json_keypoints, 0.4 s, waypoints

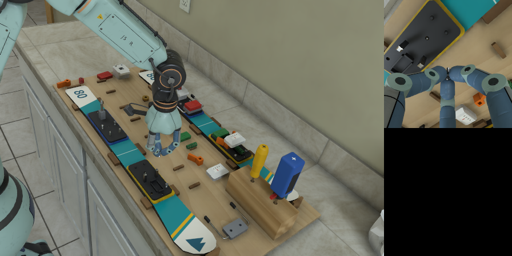R 390 -171 101, 0 1 -100, 96 27 1, 5, tips 0 -11 146, 9 5 146, -9 4 146. Base. Camera -33 -741 750, 53 58 -62, 80 -59 13
{"arm": {"points": [389.1, -172.1, 220.7, 377.8, -174.5, 100.6, 401.4, -167.8, 100.8], "thumb": [0.0, -10.6, 146.4], "index": [9.1, 5.1, 146.5], "middle": [-8.7, 4.5, 146.4]}, "base": [0.0, 0.0, 0.000]}

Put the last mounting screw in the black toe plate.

{"arm": {"points": [326.6, -242.1, 201.9, 317.3, -242.8, 81.8, 337.2, -241.0, 81.9], "thumb": [0.0, -4.6, 143.5], "index": [3.0, 0.1, 143.5], "middle": [-2.7, 2.5, 143.4]}, "base": [-0.1, 0.0, 0.000]}
